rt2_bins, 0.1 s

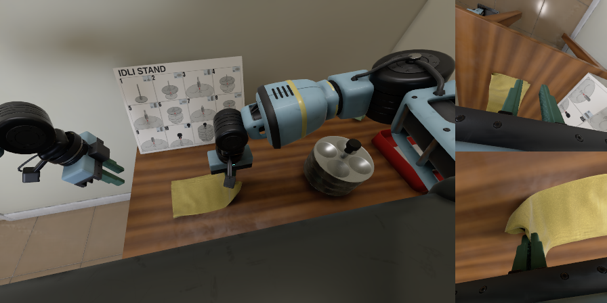R 415 -73 73, 0 -1 -100, -2 100 -1, 3. L 441 226 143, 5 -26 -97, 99 16 1, 29. Base. Camera 157 -14 560, 58 -12 -80, -20 -98 0

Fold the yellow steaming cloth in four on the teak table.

0 128 128 128 128 128 128 243 128 128 128 128 128 128 188 128 128 128
